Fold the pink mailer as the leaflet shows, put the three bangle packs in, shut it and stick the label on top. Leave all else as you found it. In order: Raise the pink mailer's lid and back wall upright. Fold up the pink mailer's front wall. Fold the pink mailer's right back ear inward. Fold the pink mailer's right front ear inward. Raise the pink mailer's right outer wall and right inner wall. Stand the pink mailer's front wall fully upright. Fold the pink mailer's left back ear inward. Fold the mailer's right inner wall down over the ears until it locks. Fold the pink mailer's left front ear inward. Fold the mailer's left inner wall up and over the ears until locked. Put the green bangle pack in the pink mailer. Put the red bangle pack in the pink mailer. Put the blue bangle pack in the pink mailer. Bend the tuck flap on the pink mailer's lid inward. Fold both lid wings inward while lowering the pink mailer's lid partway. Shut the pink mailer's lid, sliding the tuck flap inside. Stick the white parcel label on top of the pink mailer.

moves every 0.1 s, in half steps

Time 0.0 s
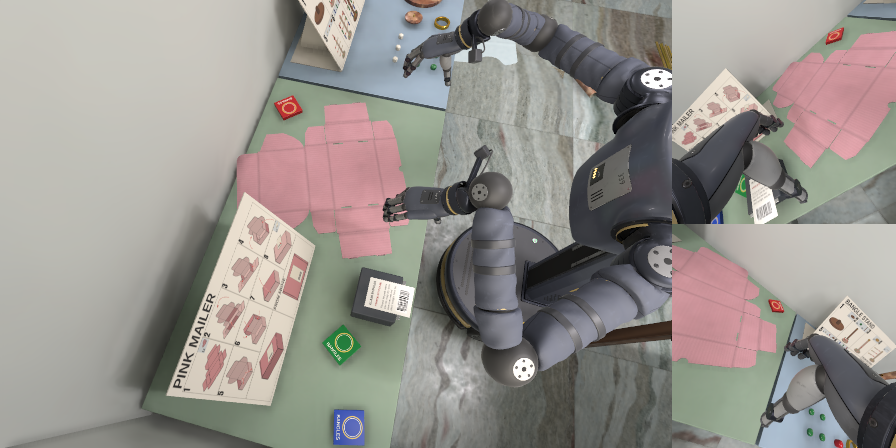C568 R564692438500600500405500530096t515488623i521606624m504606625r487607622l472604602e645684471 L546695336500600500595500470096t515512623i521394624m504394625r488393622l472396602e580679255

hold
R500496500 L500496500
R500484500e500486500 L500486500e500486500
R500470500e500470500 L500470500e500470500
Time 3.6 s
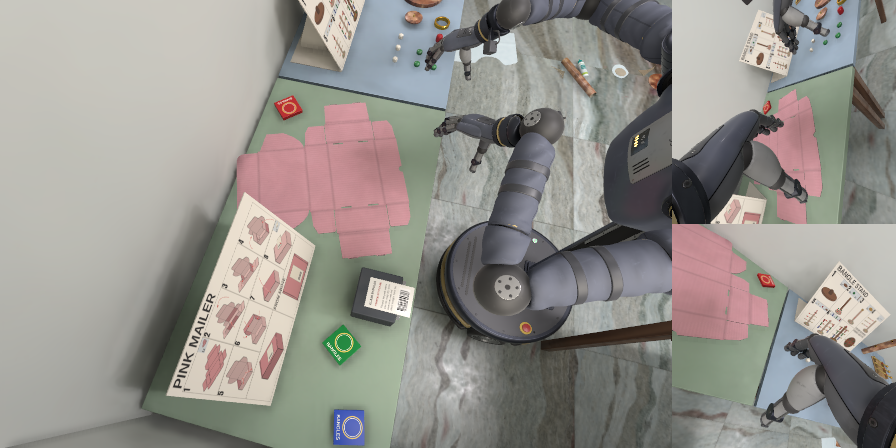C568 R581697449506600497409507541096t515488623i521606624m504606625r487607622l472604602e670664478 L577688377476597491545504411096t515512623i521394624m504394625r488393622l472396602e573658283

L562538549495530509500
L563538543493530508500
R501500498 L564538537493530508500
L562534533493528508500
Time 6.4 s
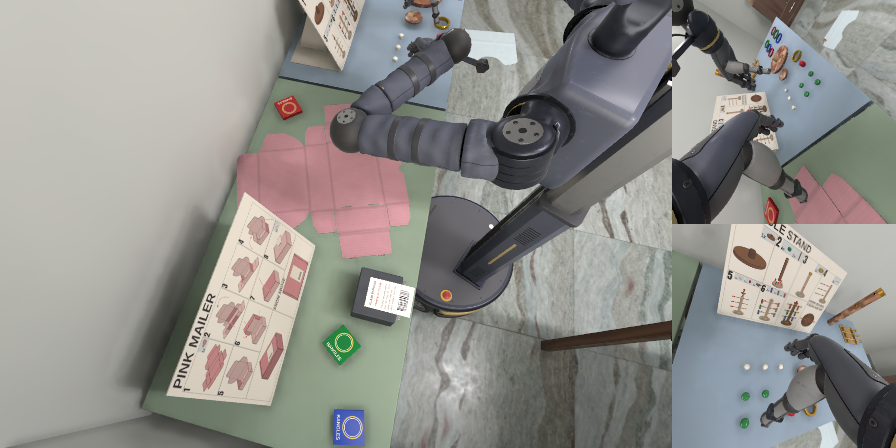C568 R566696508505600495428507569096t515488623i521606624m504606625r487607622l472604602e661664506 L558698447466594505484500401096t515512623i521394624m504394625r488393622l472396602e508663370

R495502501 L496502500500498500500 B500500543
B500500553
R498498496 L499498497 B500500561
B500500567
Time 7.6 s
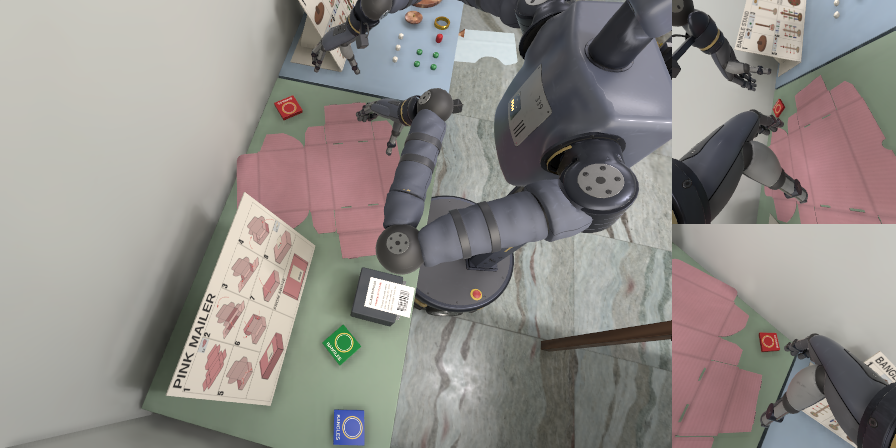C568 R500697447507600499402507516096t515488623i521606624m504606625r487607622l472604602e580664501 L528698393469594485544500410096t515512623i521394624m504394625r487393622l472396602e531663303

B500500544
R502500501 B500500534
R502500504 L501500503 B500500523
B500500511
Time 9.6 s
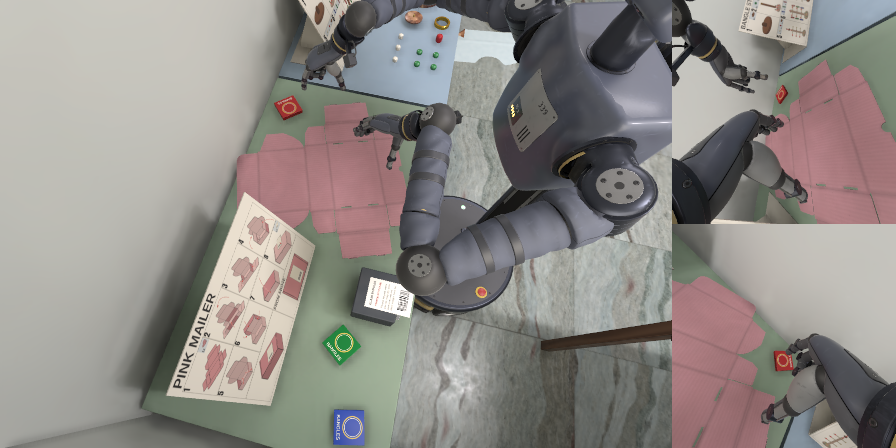C568 R491698435507600499401507507066t515491624i515601625m506543574r490540566l479539560e565665493 L528699385469593482550500413096t515512623i521394624m504394625r488393622l472396602e540664293

R416552473499506497500t500514499i500485494l500500499 L516564543496526514500
R412554472498506499500t500512493i500486487 L515566544496528514500
R414554472500508500500t500513485i500489484 L516568540495528516500
R415552470500508500500t501513491i500495499 L515570533497526517500e509526517
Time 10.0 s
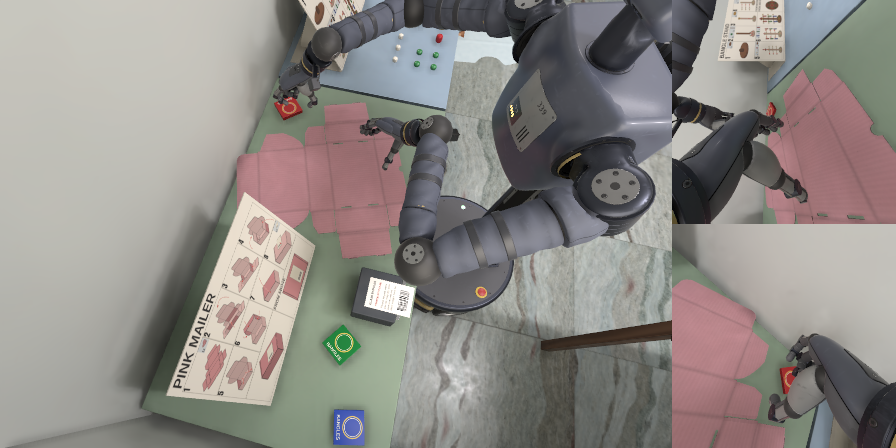C568 R471711428509600498401509513033t516513614i516579611m506543574r490540566l479539560e553672479 L531716395454588487529501404096t515512623i521394624m504394625r488393622l472396602e541671299

R414552472500508500500t500499498i500501500 L513574522498526515500
R414554472502508501500t500501495i500499497 L507578511496528514500
R416558473502508501500t500509495i501490494m500500498r500500498l500500499 L504582505495522511500
R422564474500508500500t499499499i500501499m500500499r500500499 L502580501498512508500
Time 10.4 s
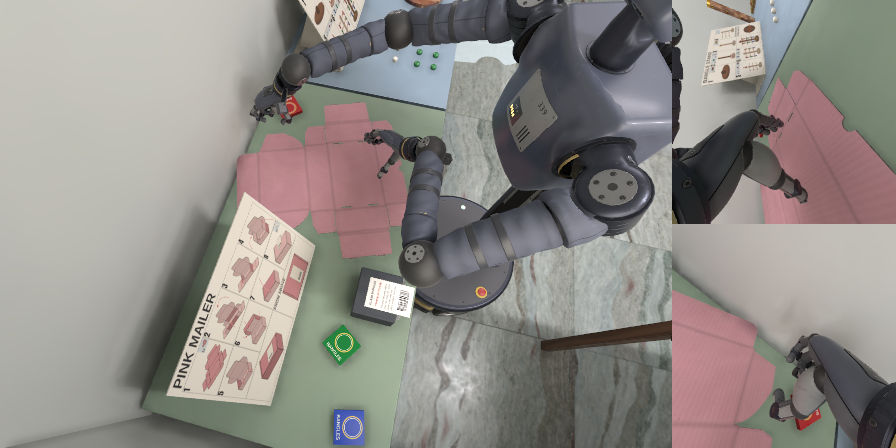C568 R452723422510599498402511519025t516519609i516574609m506543573r490540565l479539559e542674462 L532733398444582493512500401096t515512623i521394624m504394625r488393622l472396602e544677300

R446578481t499500501i500499500l501500500 L501564498e515526498
R473592491t500496497i500504498m500500501r500500501l500500501 L501542498
R491570499 L502530501
R499530502 L502530501
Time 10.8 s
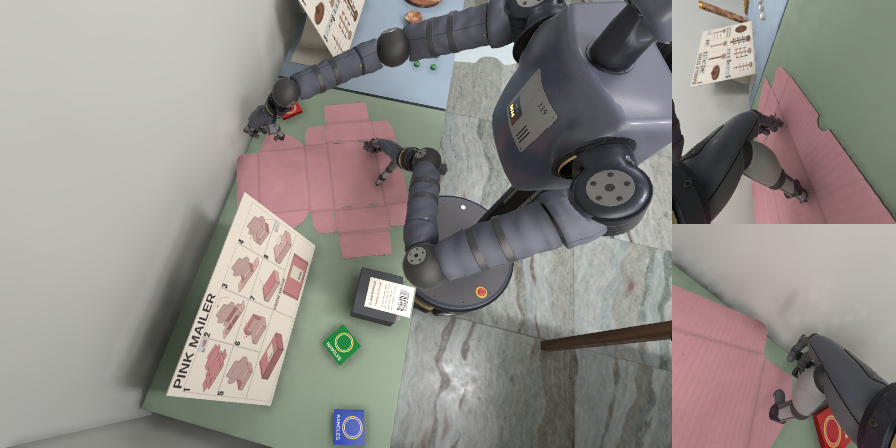C568 R447739420511599498403511520030t516515607i516578608m506543574r490540566l479539560e539677449 L532742398443582494511500401096t515512623i519394624m504394625r488393622l472396602e547682300

L500522500
L498516496498500499500
L497514498i503500500
Lt503500500i504500500
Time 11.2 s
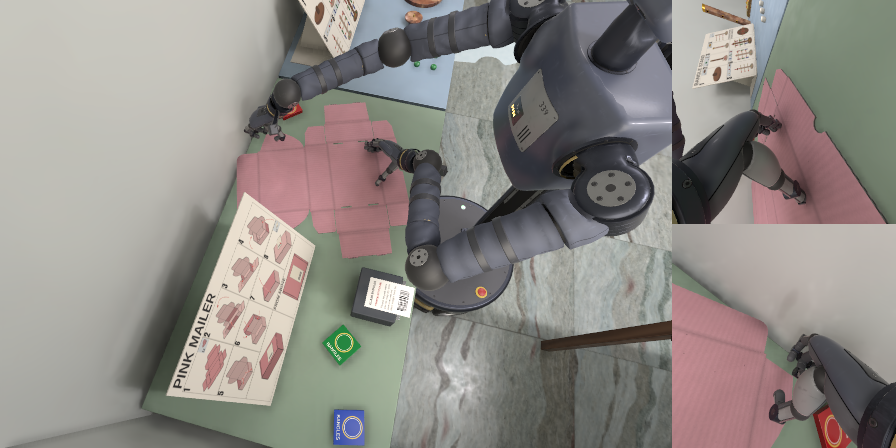C568 R447739420510599498403510520031t516515607i516579608m506543574r490540566l478539560e539677449 L532743398442582496510502401096t513513623i517394624m504394625r488393622l472396602e548683300

R497502501
Lt504499501i507500501
hold
Lt505498501i508501501
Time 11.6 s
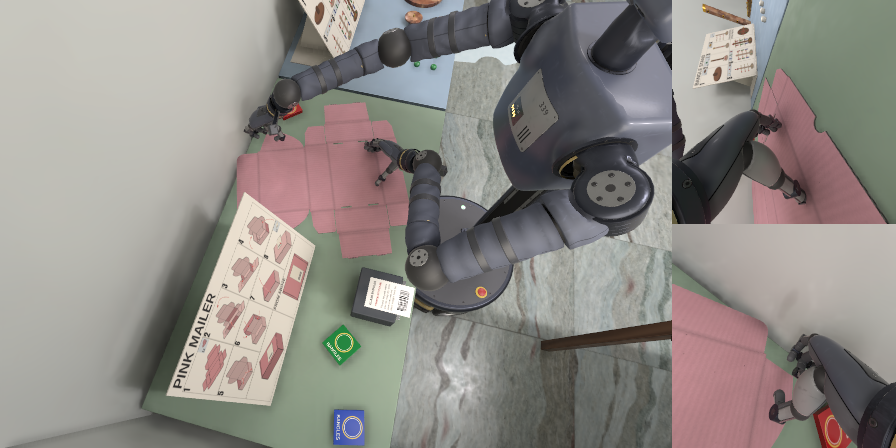C568 R447739420510599498403510520031t516515607i516579608m506543574r490540566l478539560e539677449 L532743398442582496510502401096t513513623i517394624m504394625r488393622l472396602e548683299

L498516496i507501501
R498514499 L498524496t505499501i507501501
R498530499 L499534497i508501501
R499538497 L498536496t506498501
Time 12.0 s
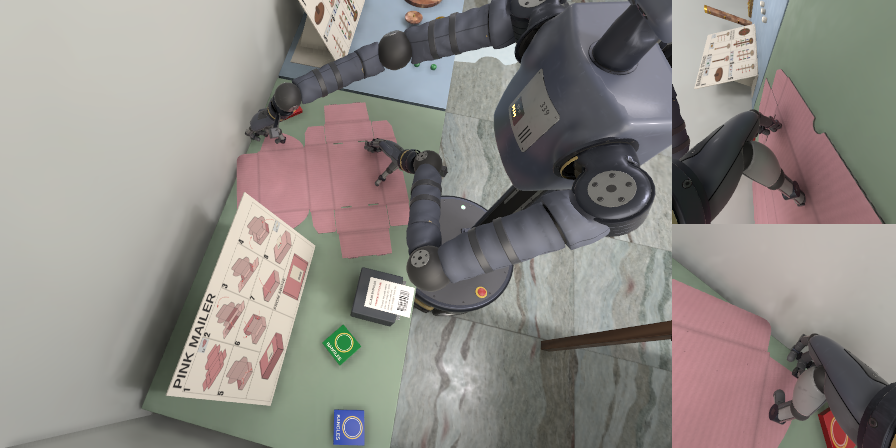C568 R447742419510600498403510520031t516515607i516579608m506543574r490540566l478539560e539678447 L532743398441581496510503401096t511514622i516395624m504394625r488393622l472396602e549684299

R498538499 Lt508497501i511500500
R503528499 L494534494t510497502i512500500
R507514500e502502513 Lt511496502i513499500
R509506501e504502516 L492534493t512494503
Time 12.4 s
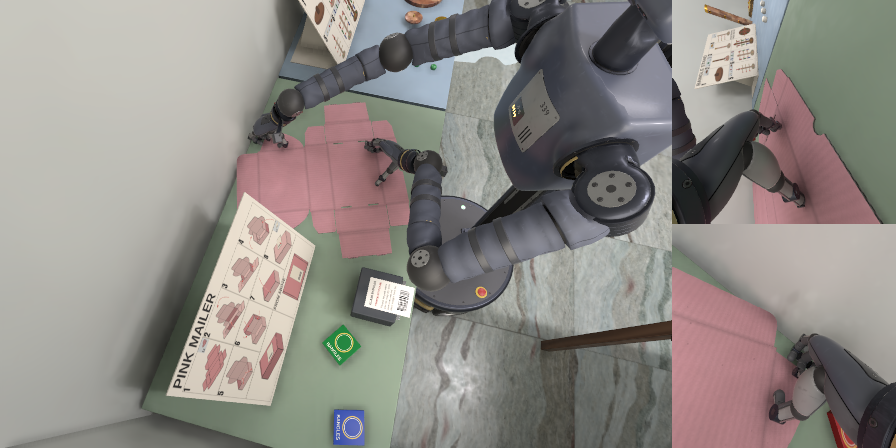C568 R449746418509600498403510520031t516515607i516579607m506543574r490540566l478539560e540680447 L532743399441581496511503401096t511515622i516396624m504394625r488393622l472396602e549684300

R510506499 L491534492i514498500
R513508498499502497500i500498500 L488534493t513494503i513498500
R513508498i500495500 L485536493t513493503i513498500
R509510501i500492499 Li514498500
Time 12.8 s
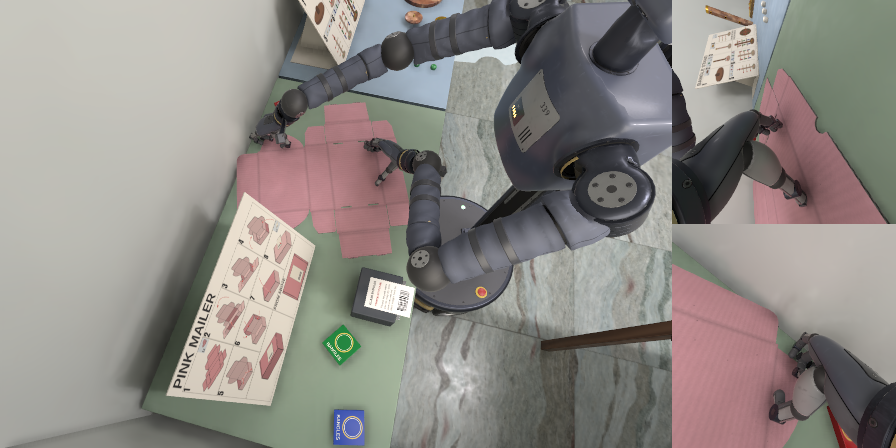C568 R451745418509600498403509521035t516515607i515587609m506543574r490540566l478539560e541681449 L531743399442581497510504401096t514515622i519394624m504394625r488393622l472396602e548684299

Ri501488499 Lt512492503i514499500
R503506502i501486498
R506500501i502484498 Lt511491503
R509490501499500497500i502483497 Lt511490503i513499499
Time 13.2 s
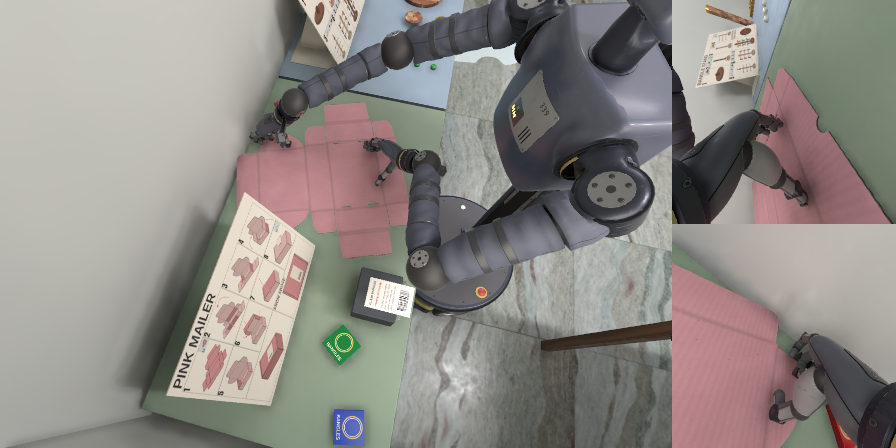C568 R451744418509600498403509521035t516515607i515588609m506543574r490540566l478539560e541681450 L531742399442581497510504401096t515515622i521394624m504394625r488393622l472396602e548684299

R511484502i502481496 L491540492
R513482501i502479495 Lt510489503i513500500
R514484499i502477494 Li513501501
R516484500i503475493 Lt510488504i513501500
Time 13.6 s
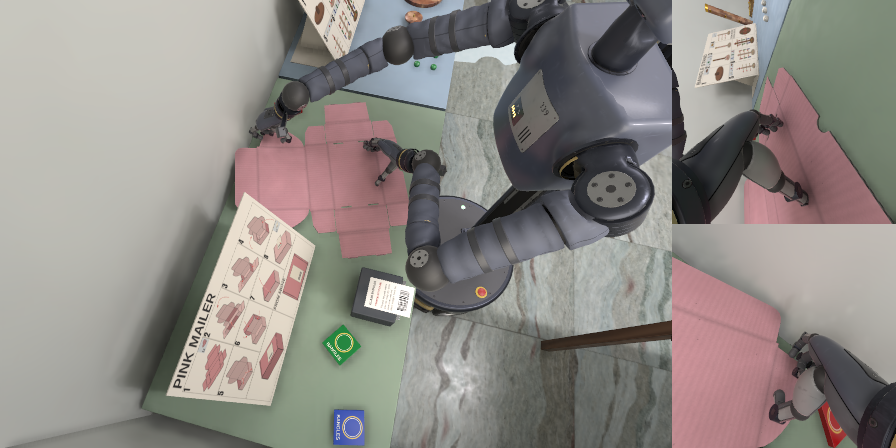C568 R452738418509600498402509520036t516515607i515588609m506543574r490540566l478539560e542680453 L531742399442581497511503401096t516515622i521393624m504394625r488393622l472396602e548683299

R517486499i503474492 Lt510487504
R519488500500500496500i504473491
R522488499i504472491 Lt509486504
R523490497i504472491 Li512503500
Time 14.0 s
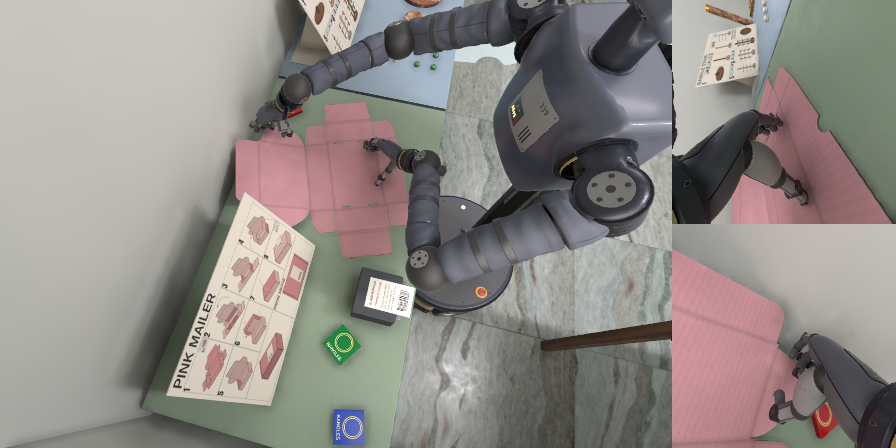C568 R454731418508600498402508521034t516515607i515584607m506543574r490540566l478539560e543678457 L531742398442581497511504401096t516514622i522393623m504394625r488393622l472396602e548683299

R525494497i504472491 Lt509486504i511504501
R530494497 Lt509485504i511506502
R534494495i504475493 Li511508502
R537496492i503478495e511498525 Lt509484504i510509503
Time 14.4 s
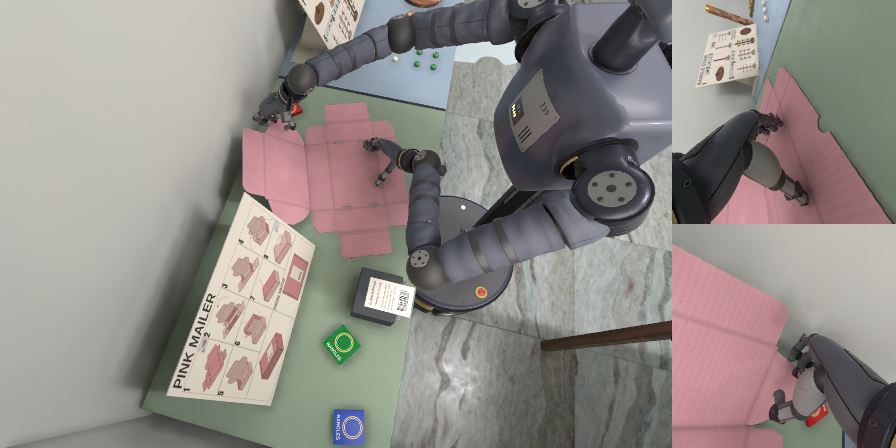C568 R457724420507600498403507522029t516515607i517576603m506543574r490540566l478539560e544677461 L531742399442581497510504401096t516515622i521394623m504394625r488393622l472396602e548683299

R538500491i503481497 Lt509483504i510512503
R529510487i502484499
R515526483 Lt509481505i509513503
R487548487i501490501 L495542490t508480505i509514504
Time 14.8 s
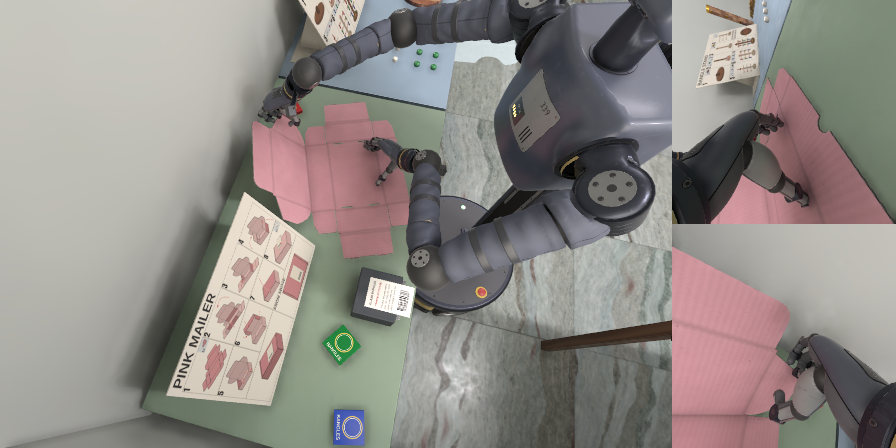C568 R459722420507600498403508522026t516515607i518569601m506543574r490540566l478539560e545676464 L531742399442581497511504401096t516516622i521395624m504394625r488393622l472396602e548684299

R459570487i500492503 L499542490t508479505i509516504
R448584490i500494504 L501540491i509515504
R452584494t500499501i499497507 Lt509479505
R472566500500498493500t499495507i498502514 Lt509478506
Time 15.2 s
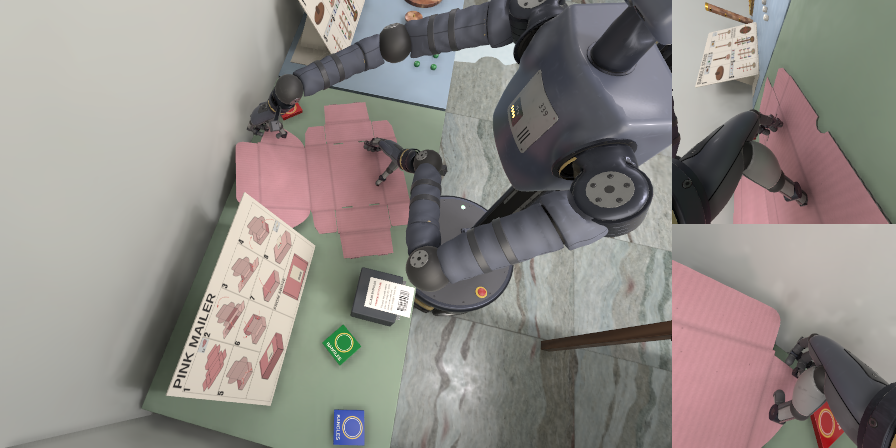C568 R449736418511599498403511520028t516515608i516571609m506543574r490540566l478539560e540677452 L532742399442581496512503401096t514515622i520394624m504394625r488393622l472396602e549685300

R491544499499498490500t499495507i498504513
R497532501499500490500i499505509 Lt510478505
R496528500497500489500t500498503i500505503 L499538495
R496520502i500505500 Li510517504
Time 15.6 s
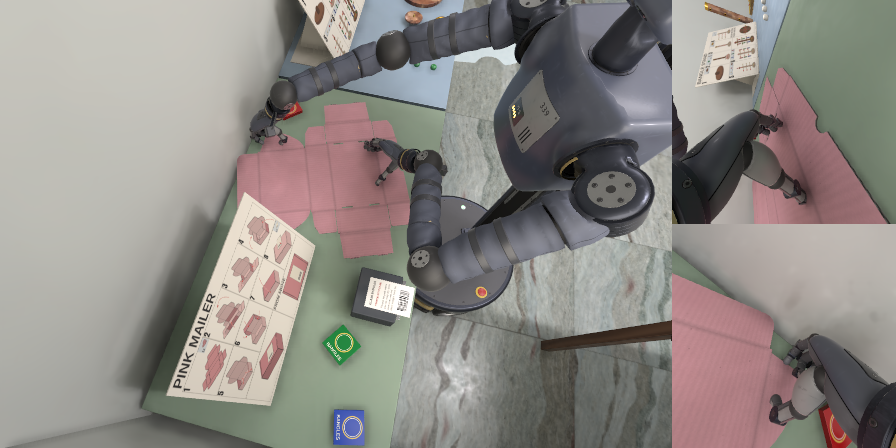C568 R449741418518598496404519520036t515510615i515578621m506543574r490540566l478539560e537676445 L532742399441581496512503401096t514513623i520393624m504394625r488393622l472396602e549685300

Ri499506499 Lt511479505
Ri500505498 Li511516504
Ri500504498 Lt512478505i511516504
R495506501i500502497
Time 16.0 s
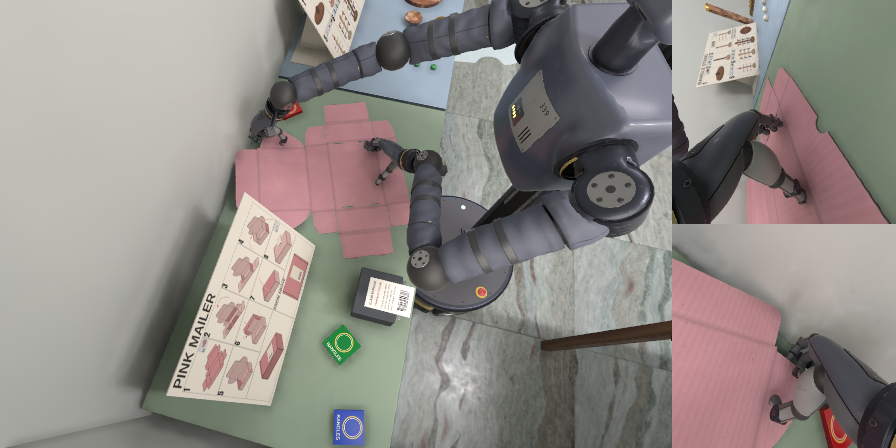C568 R449742418518598496404519520039t515509616i515584619m506543574r490540566l478539560e537676445 L532742399441581496512504401096t514512623i520394624m504394625r488393622l472396602e549685299

hold
R500504500i500500498
R511504502499500497500
R520504502 Lt513479504
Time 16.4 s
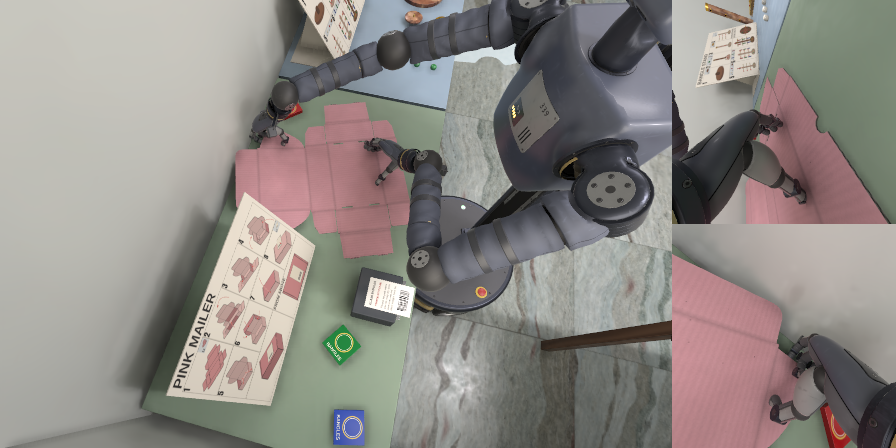C568 R451742418519598496404519520040t515509616i515584616m506543574r490540566l478539560e538677446 L532742399441581496512504401096t514512623i520394624m504394625r488393622l472396602e549685300

R521504501499500497500
R518496501499500497500 Li511516504
R512476503 Lt513478504
R514452504 Li512516504
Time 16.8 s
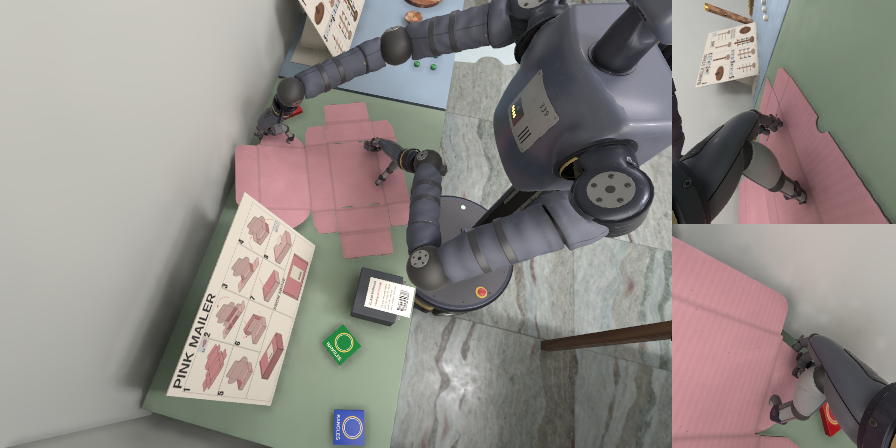C568 R455739418520598496404520520040t515509616i515586616m506543574r490540566l478539560e540678451 L532742399441581496511503401096t514513623i520394624m504394625r488393622l472396602e549684300

R523430505i501498500e507480546 Lt514478505
R531420507499496497500
R539418509498488496500i501497500
R542424511498482496500i500498501
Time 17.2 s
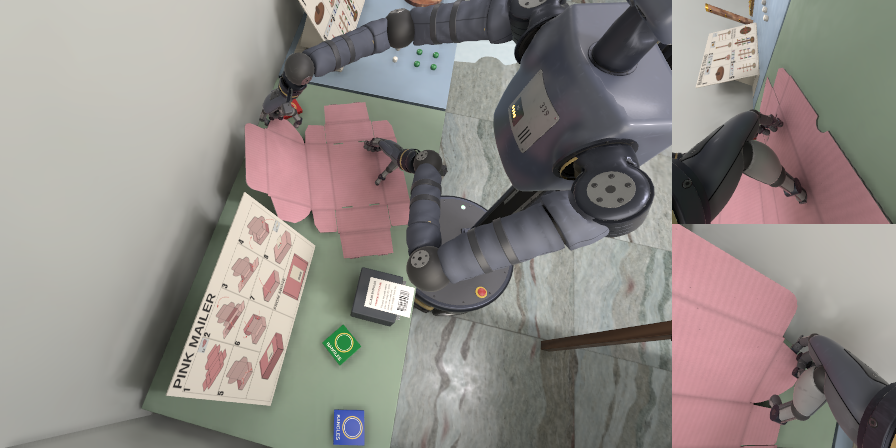C568 R464719419521598497403521514040t515509616i515585616m506543574r490540566l478539560e543674462 L532742399441581496511504401096t515512623i521394624m504394625r488393622l472396602e549684300

R546434514500476496500i500498501 Lt514478504
R547444515500472496500i500498501
R546452516499468495500 Lt514479504
R547460519499466495500t500499501i500498501 L500540493
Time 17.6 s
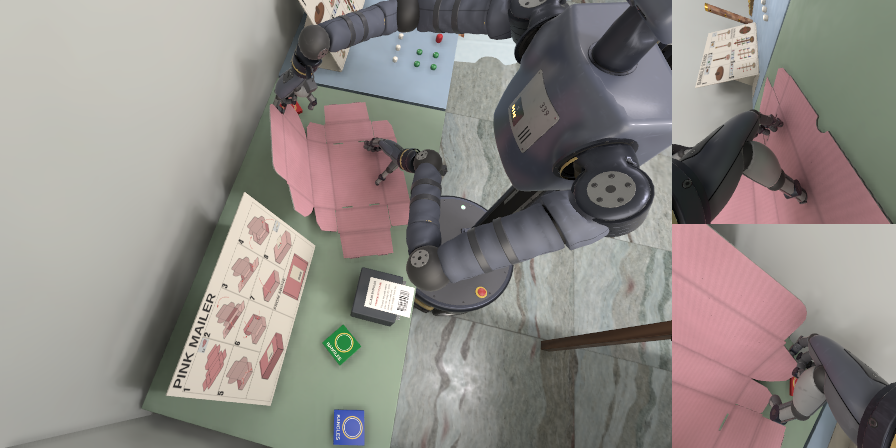C568 R475706423523597502403523493040t515509616i515586618m506543574r490540566l478539560e547670473 L532742399441581496511503401096t515512623i521394624m504394625r488393622l472396602e549684300

R547464519500464496500
R548472517500464496500t500499502i500498502
R546478516500466496500t500499501
R542484516499466497500t500499502i500498502e526484534
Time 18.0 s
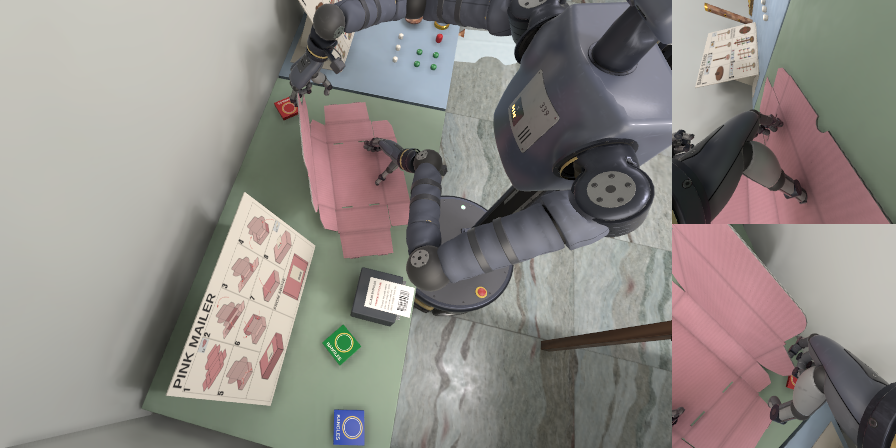C568 R486699426523597510409525468042t515508618i515587620m506543574r490540566l478539560e553667482 L532742399441581496511503401096t515512623i521394624m504394625r488393622l472396602e549684300

R538488514499464497500i500498501e525484532 Lt514479504
R537492513499464497500t500499502i500499502e525488529
R536496515499464497500
R534500514498464499500t500499502i500499502
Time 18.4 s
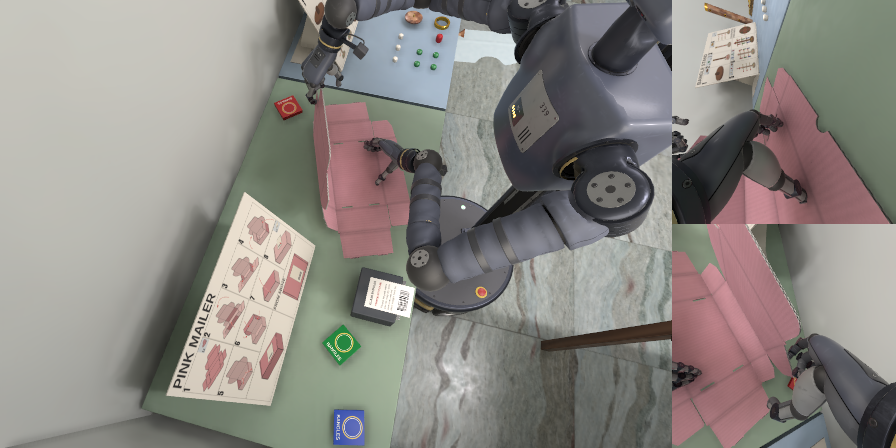C568 R495697429520597516421526444044t515507620i514588622m506543574r490540566l478539560e558664489 L532742399441581496511503401096t515512623i521394624m504394625r488393622l472396602e549684300

R534506509498466499500t500499501
R534516506499466497500t500498502i501499502 Lt514480504
R530524504499464497500
R527530502501464498500t500499502i502500502
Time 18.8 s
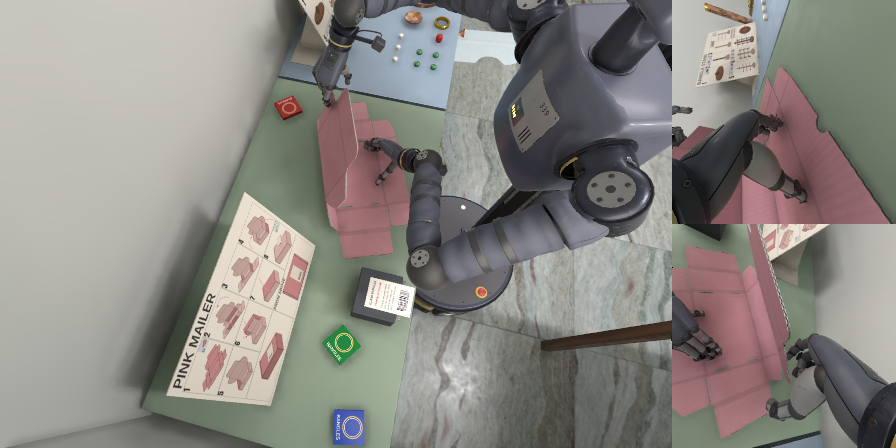C568 R502699430516597520437525427046t515505622i514588624m506543574r490540566l478539560e564664493 L532742399441581496511503401096t515512623i521394624m504394625r488393622l472396602e549684300

R523532500501464498500t500499501
R517536499499464497500
R507542497499464497500 Lt515480504
R497548493500466500500i501500500
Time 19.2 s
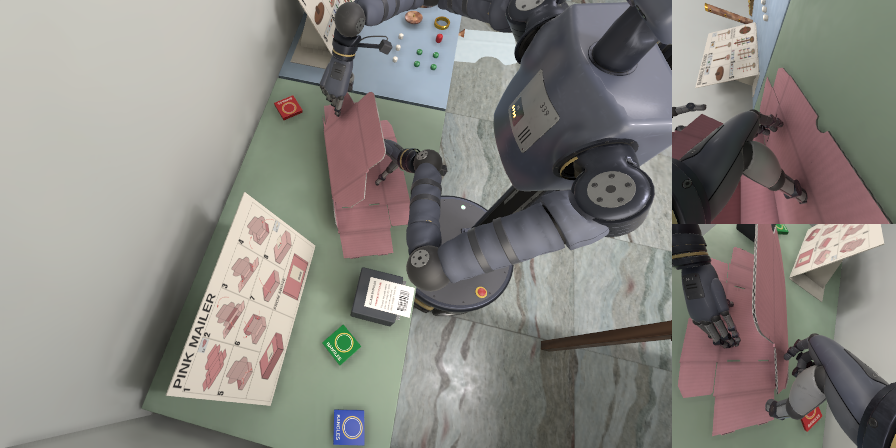C568 R506706430511597524459526412047t515504623i515588625m506543574r490540566l478539560e565666493 L532742399441581496511503401096t515513623i521394624m504394625r488393622l472396602e549684300

R492550493500466500500
R491552492499464497500
R486560492499464497500i500502500
R491558492498470499500i500505499
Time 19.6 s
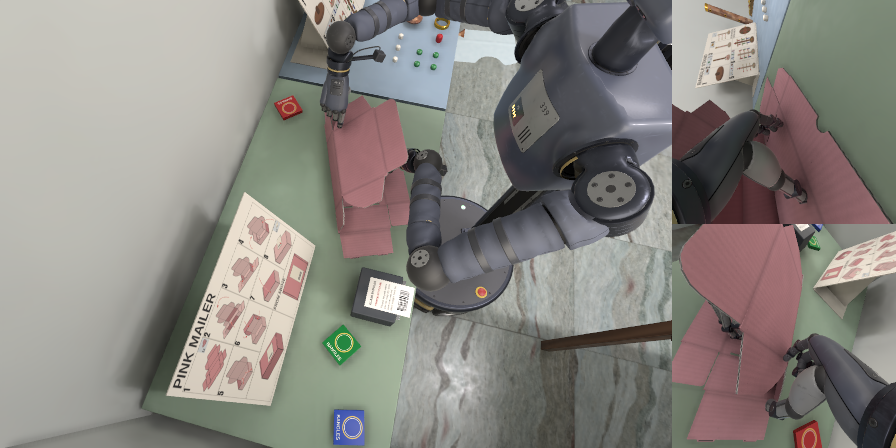C568 R505718427504597525487525404046t515504623i515587625m506543574r490540566l478539560e563670489 L532742399441581496511503401096t515513623i521394624m504394625r488393622l472396602e549684300

R505544499497482501500i500506499
R517532503495492501500
R520530505493496500500
R517532506494498499500i501503500
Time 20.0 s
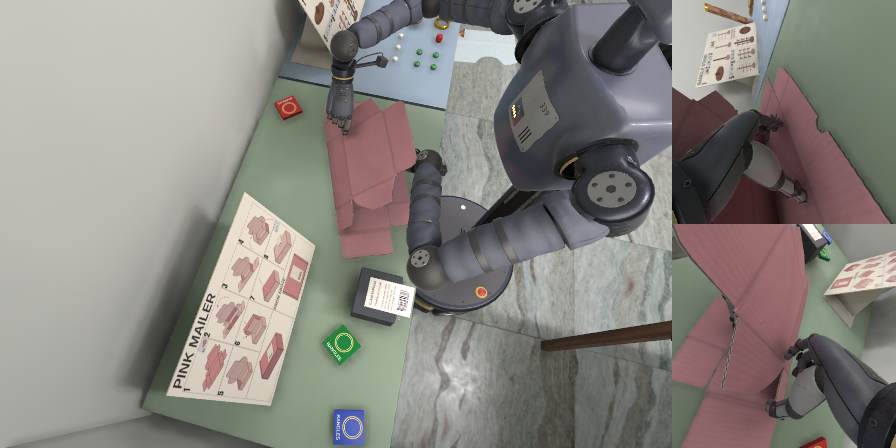C568 R509725427501598521493521402047t515504623i515589624m506543574r490540566l478539560e566673490 L532742399441581496511503401096t515512623i521394624m504394625r488393622l472396602e549684300

R515536507496498500500
R513538506497500498500i501503500 Lt515481504
R513542506498500496500i502503500
R513542506
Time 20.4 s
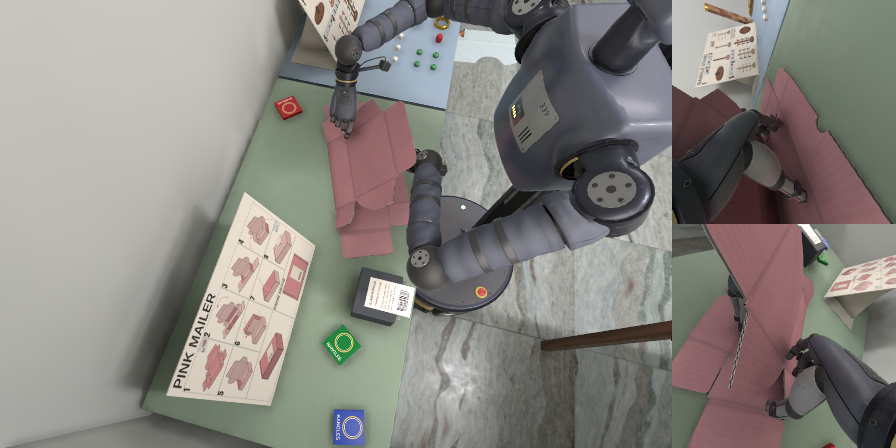C568 R510729427499599516492516402048t515504623i512591623m506543574r490540566l478539560e570674492 L532742399441581496511503401096t515512623i521394624m504394625r488393622l472396602e549684300

R512536507502498497500i505502501 Lt515482504
Ri505501501
Ri506500502
hold
Ri507499502
Ri508499502
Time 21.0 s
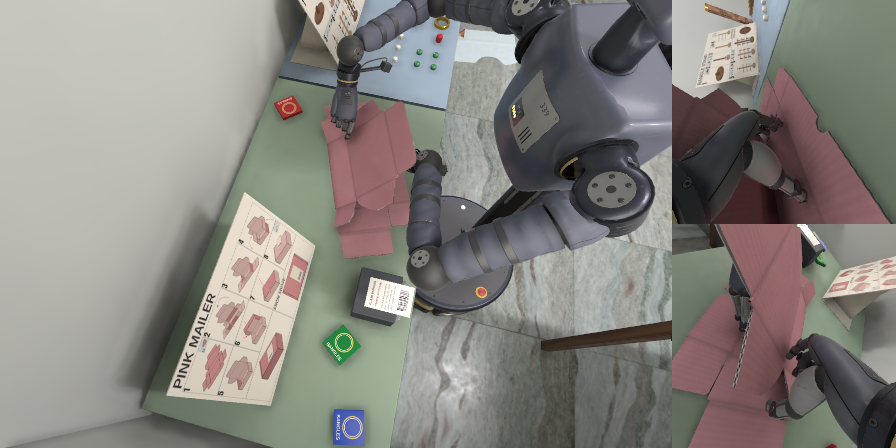C568 R511730427498599514492513401048t515504623i512591624m506543574r490540566l478539560e572674493 L532742399441581496511503401096t515512623i521394624m504394625r488393622l472396602e549684300

Ri508498502
Ri508498502 Lt515483504
Ri509498502
Ri509497502
Ri509497501
Ri509497501
Ri509496501 Lt516484504
Ri509496502
Ri509496502
hold
Ri509495501 Lt515485504
hold
Ri509495501 Lt515485503
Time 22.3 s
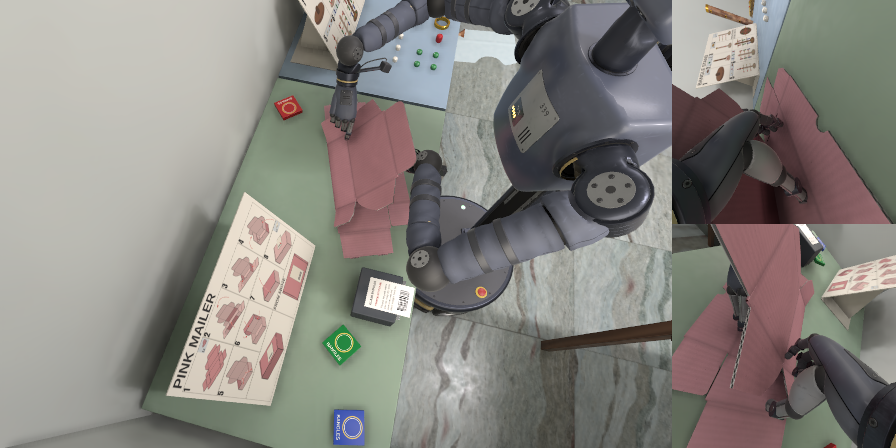C568 R510730427498599514491513401048t515504623i515590624m506543574r490540566l478539560e572674493 L532742399441581497511504401096t515512623i521394624m504394625r488393622l472396602e549684300

Lt515486503
Ri509494502
hold
R513526506
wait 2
Ri509494501
Lt515484503
Lt515484504
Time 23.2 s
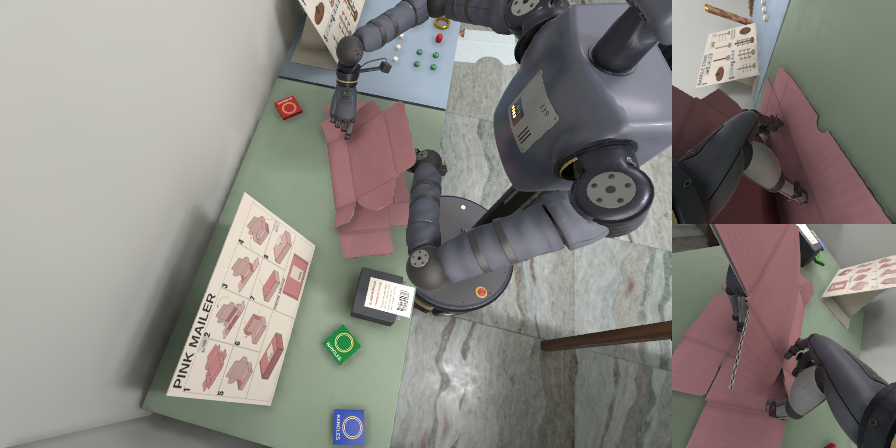C568 R510730427498599514491513401047t515504623i515590624m506543574r490540566l478539560e572674493 L532742399441581496511503401096t515513623i521394624m504394625r488393622l472396602e548684300

hold
hold
Ri509493502
Lt515484504
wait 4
Ri508493501 Lt515485503
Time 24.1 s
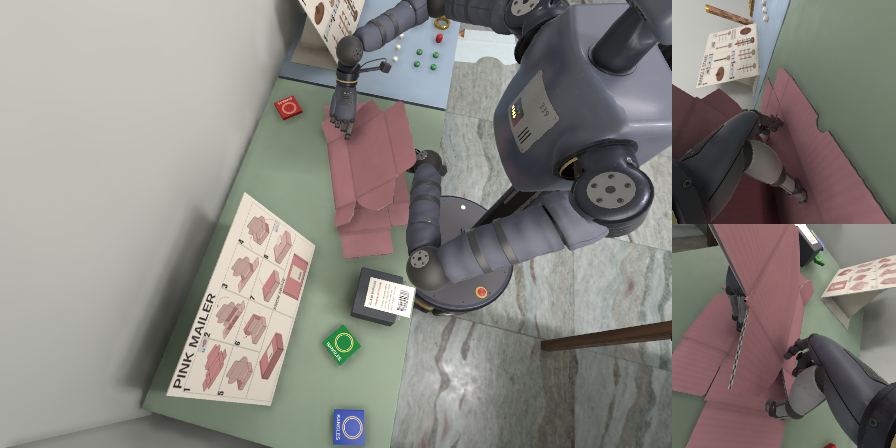C568 R510730427498599514491513401047t515504623i515589624m506543574r490540566l478539560e572674493 L532742399441581497511504401096t515512623i521394624m504394625r488393622l472396602e549684300

hold
hold
Lt515485503i510516503
hold
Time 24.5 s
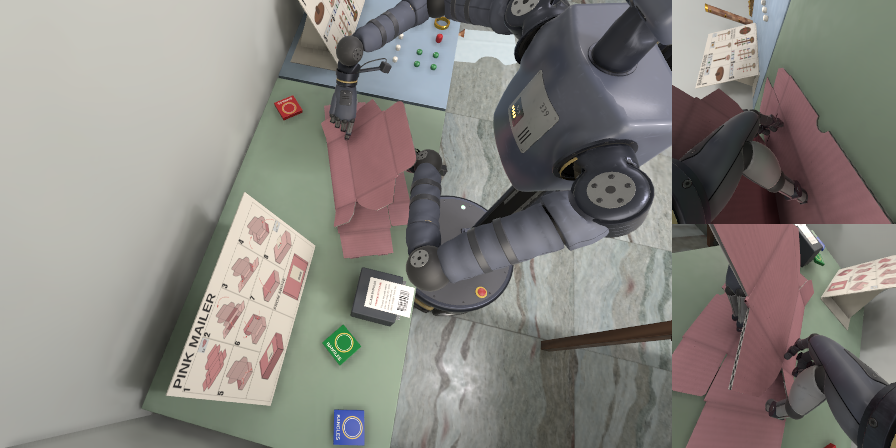C568 R510730427498599514491513401047t515504623i515589624m506543574r490540566l478539560e572674493 L532742399441581496511503401096t515513623i521394624m504394625r488393622l472396602e548684300

hold
hold
Lt515484504i510517504
hold
Lt514483504
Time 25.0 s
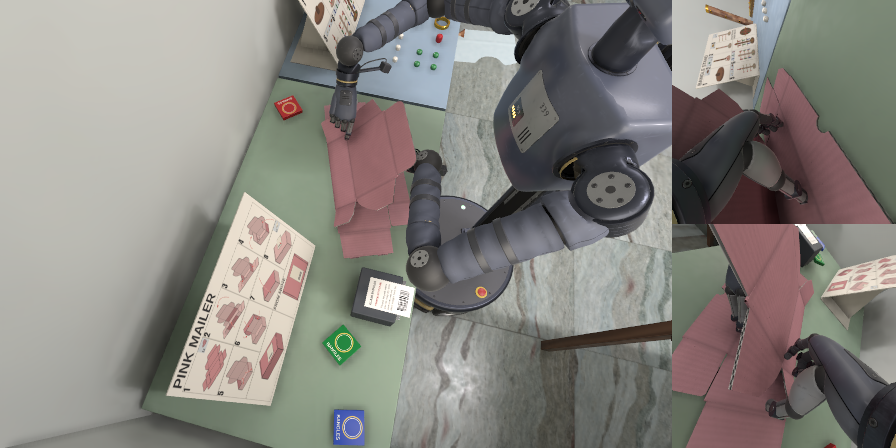C568 R510730427498599514491513401047t515504623i515589624m506543574r490540566l478539560e572674493 L532742399441581497511504401096t515513623i521394624m504394625r488393622l472396602e548684300

Li510516504
Ri507494501
hold
R512518507510494492500
R503502507512494491500
R495486504514496492500
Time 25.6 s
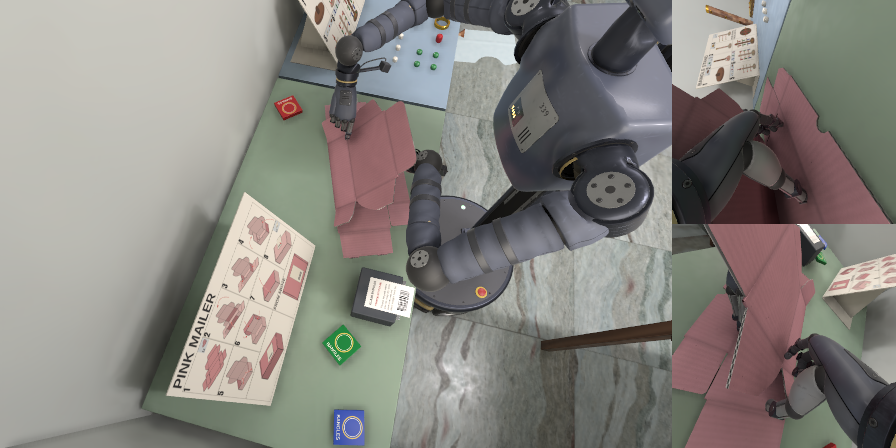C568 R510729427499599515491515402048t515504623i515590624m506543574r490540566l478539560e570674492 L532742399441581497511504401096t515513623i521394624m504394625r488393622l472396602e549684300

R485474502512498496500i506493501
R476468502512500496500i505494500
R467468501512502496500
R451468503505508499500i497503499
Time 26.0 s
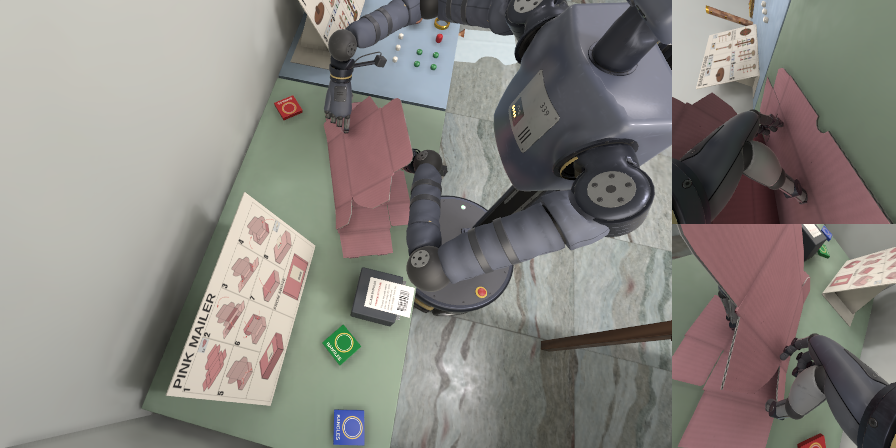C568 R506722427502597524491524403044t515504623i523583625m506543574r490540566l478539560e564673489 L532742399441581497510504401096t515513623i521394624m504394625r488393622l472396602e549684299

R433466511490514501500i495505499
R432458520485520502500t500503496i493503496e481480496 Lt515484504
R452448525492528502500t500508501i496495500m500500499l500500499e491474506
R473440526497534501500t500499500i497500497m500501500l501500500
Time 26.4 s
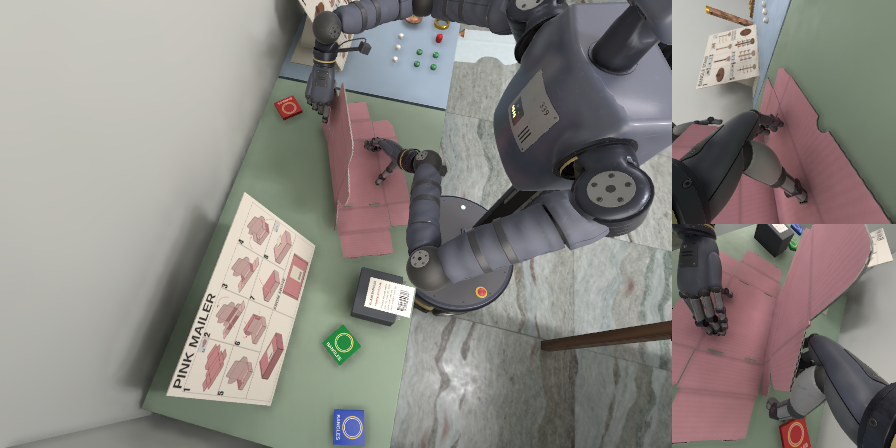C568 R494712430504598517476518405042t515507622i516585622m506543574r490540566l478539560e560669488 L532742399441581497510504401096t515513623i521394624m504394625r487393622l472396602e549684299

R484434526500534500500t500501496i499499494
R491428527500534500500t500501492i500499492m500500501
R496426526500534500500t500504492i500497493 Lt515484503
R502428527500534500500t500504492i500496493 Lt515485503
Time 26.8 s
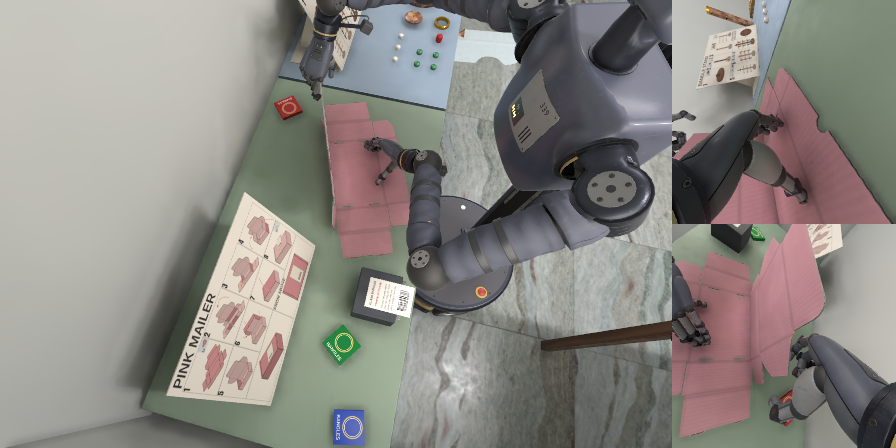C568 R493695435508598515452517414038t515510616i515582614m506544574r490540566l479539560e562663492 L532742399441581497510504401096t515513623i521394624m504394625r488393622l472396602e549684299

R512432526500534500500t501505492i501496493
R533448522498534499500t500504499i500497500m500500499
R567476517499532497500t500511498i501491498m500500497r500500498l500500498
R589498514501530498500t499501500i500499499m500500499r499500500l499500500
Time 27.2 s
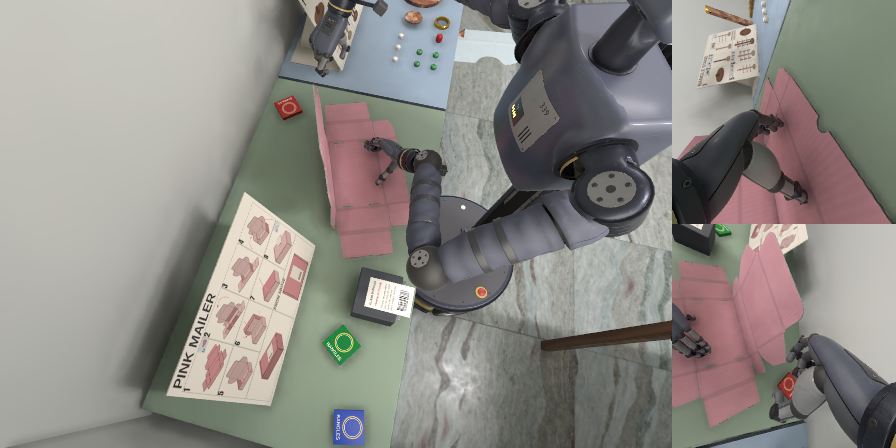C568 R499684439511599513434517427031t516515611i516578610m506544574r490540566l479539560e570657499 L532742399441581497510504401096t515513623i521394624m504394625r488393622l472396602e548684300

R597502514500530500500t500506498i501494496m500500499r500500499l500500499 Lt515483504
R577502512498526499500t501496497i500505499m500500502r500500501l500500501
R536504506
Li509515504
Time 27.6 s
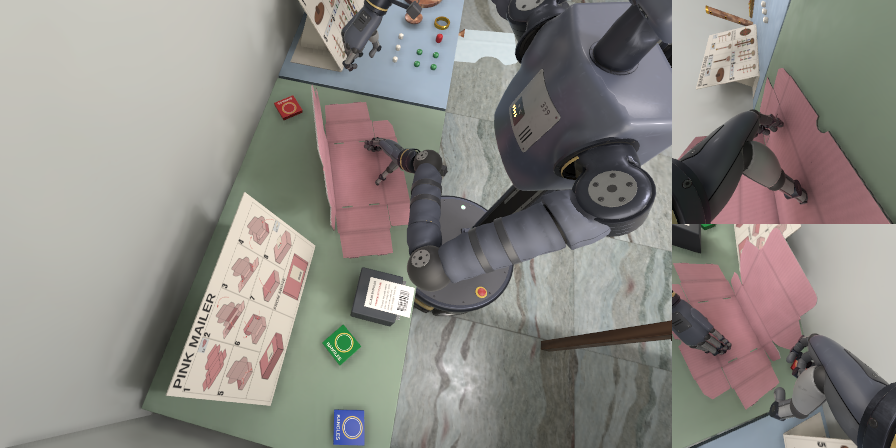C568 R519683442513599511420517442026t516519608i516575607m506544574r490540565l479539559e585649507 L532742399441581497510504401096t515513623i521394624m504394625r488393622l472396602e549684299

Rt500498500
R492504502
Lt515483504i509515503
hold
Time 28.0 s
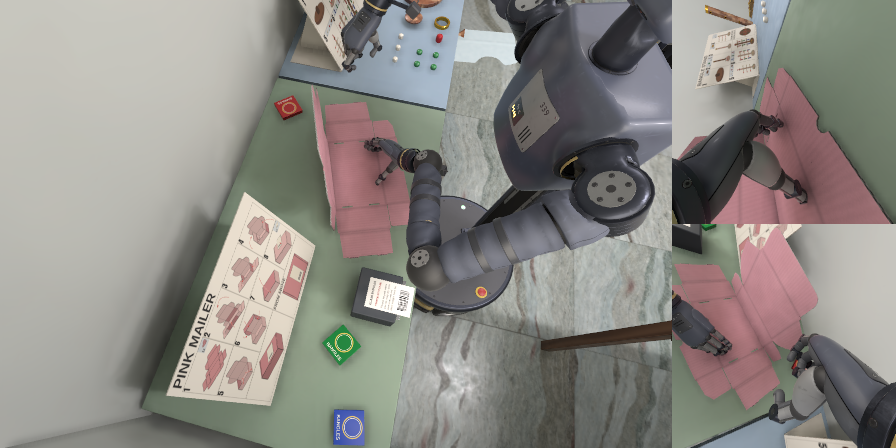C568 R519683441513599510421517442031t516516607i516578608m506544574r490540566l479539560e585649507 L532742399441581497510503401096t515513623i521394624m504394625r488393622l472396602e549684300

R491506504
R490506505
R490506505 Li509516504
hold
